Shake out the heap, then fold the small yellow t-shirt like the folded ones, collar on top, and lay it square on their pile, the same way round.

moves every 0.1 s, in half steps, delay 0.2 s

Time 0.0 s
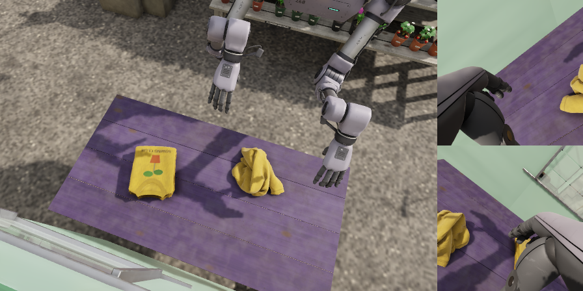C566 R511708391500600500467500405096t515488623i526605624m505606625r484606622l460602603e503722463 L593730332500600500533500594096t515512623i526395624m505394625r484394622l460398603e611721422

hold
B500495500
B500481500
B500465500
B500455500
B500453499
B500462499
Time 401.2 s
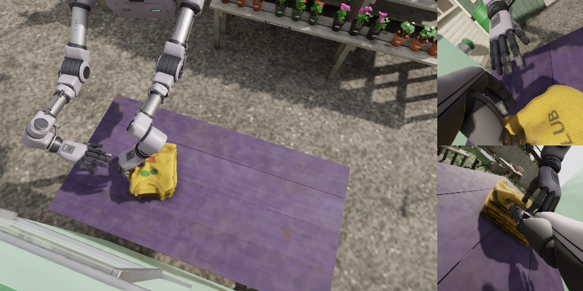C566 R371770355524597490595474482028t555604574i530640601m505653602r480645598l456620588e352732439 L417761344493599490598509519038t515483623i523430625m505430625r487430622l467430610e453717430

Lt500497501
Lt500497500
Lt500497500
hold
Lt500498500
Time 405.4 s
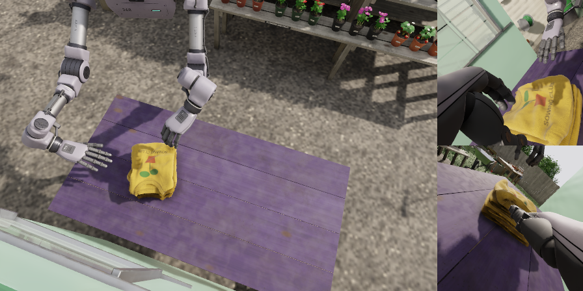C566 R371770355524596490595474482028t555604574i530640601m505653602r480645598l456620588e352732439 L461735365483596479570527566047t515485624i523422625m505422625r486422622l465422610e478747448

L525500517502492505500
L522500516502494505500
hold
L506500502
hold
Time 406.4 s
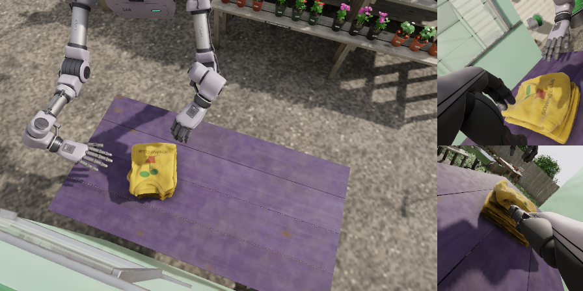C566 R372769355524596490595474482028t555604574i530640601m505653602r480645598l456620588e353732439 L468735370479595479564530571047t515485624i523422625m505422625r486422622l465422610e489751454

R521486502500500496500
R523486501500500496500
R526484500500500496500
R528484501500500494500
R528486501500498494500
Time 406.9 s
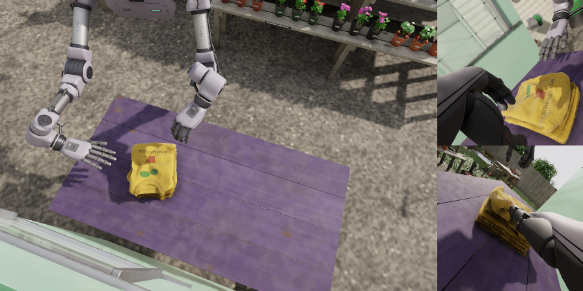C566 R377766355528596490594471482028t555604574i530640601m505653602r480645598l456620588e355734439 L468735370479596479564530571047t515485624i523422625m505422625r486422622l465422610e489751453

R530490502500498496500
R532492501498500495500
R534496501500500494500
R534498501500500494500
R537498500500500496500
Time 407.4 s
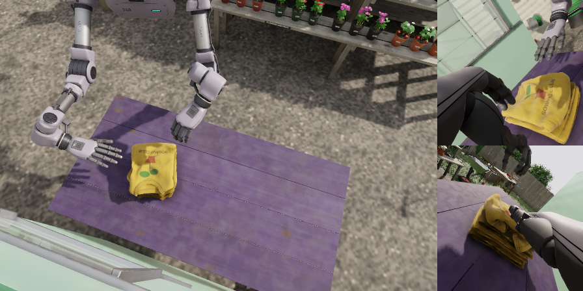C566 R385763355532594490592466482028t555604574i530640601m505653602r480645598l456620588e358735440 L468735369479596479564530571047t515485624i523422625m505422625r486422622l465422610e489751453

R540500502500500496500
R543502501
R541502500501500498500
R544502499502500496500
R546502500500500496500
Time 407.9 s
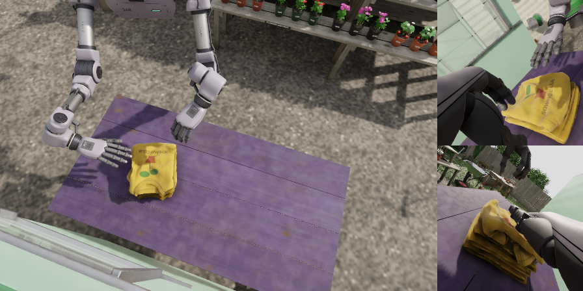C566 R397763355536593490591463482028t555604574i530640601m505653602r480645598l456620588e365736440 L468735370479596479564530571047t515485624i523422625m505422625r486422622l465422610e489751453

R545504502500500496500
R543504501
R543504501502500496500
R541504500500500496500
R539506499500500496500
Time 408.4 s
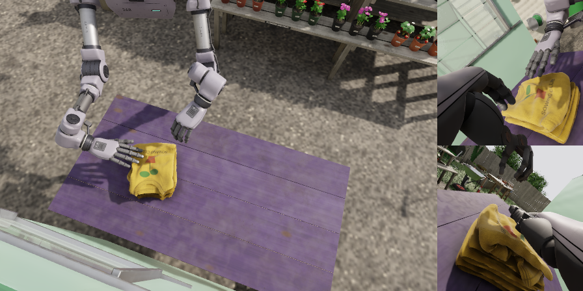C566 R407763356539592491590460482028t555604574i530640601m505653602r480645598l456620588e371737441 L468735370479596479564530571047t515485624i523422625m505422625r486422622l465422610e489751453

R539508501
R535506500502500496500
R530506500
R528506501500500496500
R526512500
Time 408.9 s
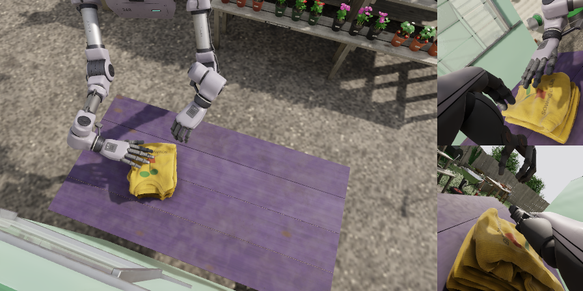C566 R418765355542590492589457482028t555604574i530640601m505653602r480645598l456620588e377736441 L468735370479596479564530571047t515485624i523422625m505422625r486422622l465422610e489751453

R523518501
R522522500499500497500
R517528501
R508530501
R504528500
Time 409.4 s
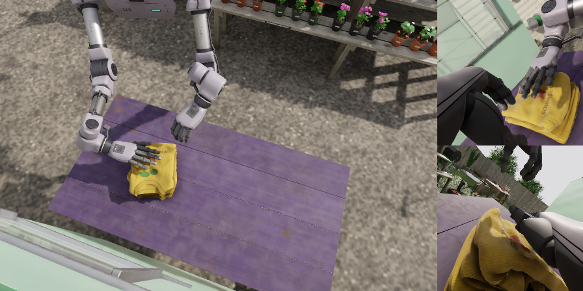C566 R424770356544589491587455482028t555604574i530640601m505653602r480645598l456620588e380736441 L468735369479596479564530571047t515485624i523422625m505422625r486422622l465422610e489751453

R500526500
R500522500
R500522500
R500518500
R500512500
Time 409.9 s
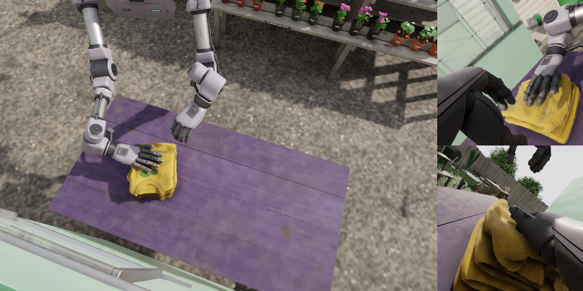C566 R425777356544589491587455482028t555604574i530640601m505653602r480645598l456620588e380736441 L468735370479596479564530571047t515485624i523422625m505422625r486422622l465422610e489751453

hold
hold
R500500500
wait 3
R500504500
R500506500
R500506500
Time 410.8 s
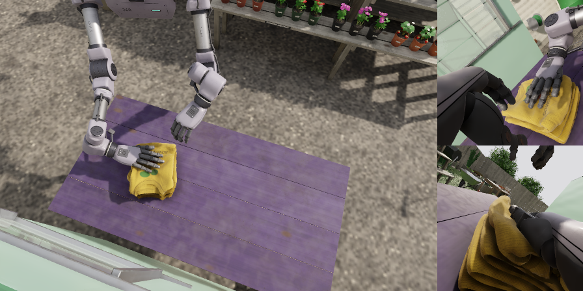C566 R425778356544589491587455482028t555604574i530641601m505653602r480645598l456620588e380735441 L468735369479596479564530571047t515485624i523422625m505422625r486422622l465422610e489751454

R500506500
Rt501500500
R500504500i500503495
R500504500i500504495
R500504500i501504494
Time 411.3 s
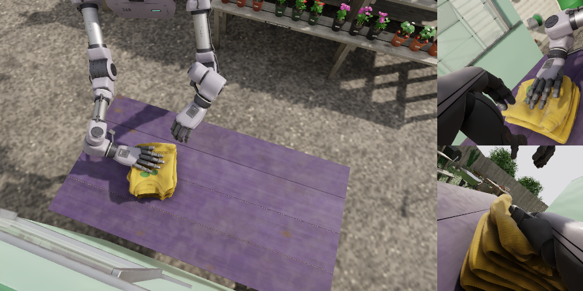C566 R425779356544589491587455482028t556604574i530641600m505653602r480645598l456620588e380735440 L468735369479596479564530571047t515485624i523422625m505422625r486422622l465422610e489751454

R499504502i500502496
R499504502i500502496
R500506500i500502495
Ri500502494
Ri500503493
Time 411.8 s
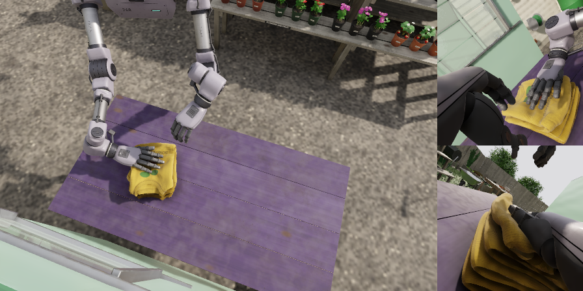C566 R425780356544589491587455482029t556604574i530643598m505654602r480645598l456620588e379735440 L468735369479596479564530571047t515485624i523422625m505422625r486422622l465422610e489751454

Ri500500501m500499500l499502496
Ri500501500l499503496
Ri500499502l499503495
Ri500498503l499503495
Rl500501498
